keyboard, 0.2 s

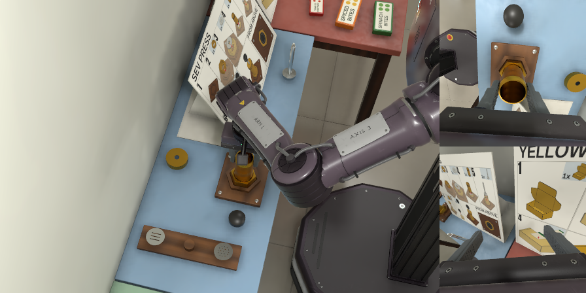R 191 1292 1431, -65 65 -40, -32 25 91, 110. L 72 1391 826, 1 100 1, -97 0 22, 47. Camera 1500, 1 85 53, 100 -1 0

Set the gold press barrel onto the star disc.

L> r1 s1 e11 x6
